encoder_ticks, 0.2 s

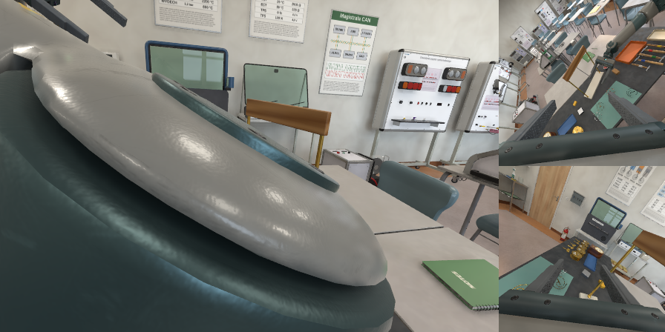R joints 20 65 -39 102 140 -25 77, 623 -296 227, 59 77 -25, 80 -50 34, 90. L joints 76 29 -44 135 -109 86 6, 522 -8 529, 45 -67 -59, -88 -21 -44, 128. Torso joints 832. Camera 124 -671 424, 83 46 -33, 50 -86 7
2280,2788,1603,3213,3641,1765,2923,90,2909,2381,1552,3581,811,3029,2118,128,832

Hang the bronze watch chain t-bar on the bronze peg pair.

2426,2716,1492,3114,3561,1601,2992,90,2908,2381,1552,3581,812,3029,2118,128,832
